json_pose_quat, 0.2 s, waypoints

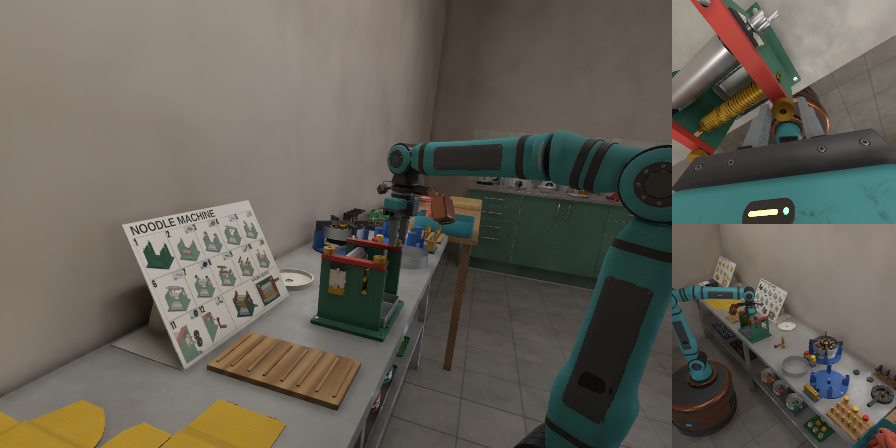R 467 -268 197, 0 1 -100, -40 -92 -1, 37. Base. Camera 333 782 455, 28 -94 -21, -95 -31 8
{"arm": {"position": [0.467, -0.268, 0.197], "rotation": [0.004, -0.979, 0.206, 0.000], "gripper": 0.037}, "base": [0.000, 0.000, 0.000]}

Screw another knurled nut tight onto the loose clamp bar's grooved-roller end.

{"arm": {"position": [0.467, -0.267, 0.197], "rotation": [0.000, -0.998, 0.057, 0.001]}}
